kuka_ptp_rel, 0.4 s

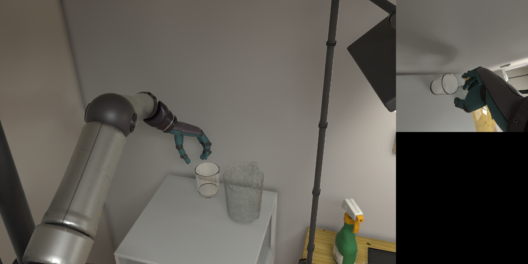R joints -83 63 15 51 -61 66 74, 190 675 155, 20 -19 -96, 81 59 5, 45, tips 15 25 124, 21 102 126, 4 68 125, -12 71 122, -28 73 110. Torso joints 796. Camera 403 -401 883, -15 85 -50, 99 14 -6

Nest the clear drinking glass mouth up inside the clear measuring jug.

PTP_REL {A1 -0.61, A2 2.58, A3 -0.15, A4 -3.56, A5 0.21, A6 0.42, A7 -0.89}
GRIP(38.5)
SET_thumb({thumb_x 0.0, thumb_y -1.1, thumb_z 0.9})
SET_index({index_x 0.0, index_y -11.0, index_z -1.5})
SET_middle({middle_x -1.0, middle_y -0.6, middle_z 0.0})
SET_ring({ring_x 0.0, ring_y -8.8, ring_z 0.2})
SET_little({little_x -0.1, little_y -12.8, little_z 0.3})
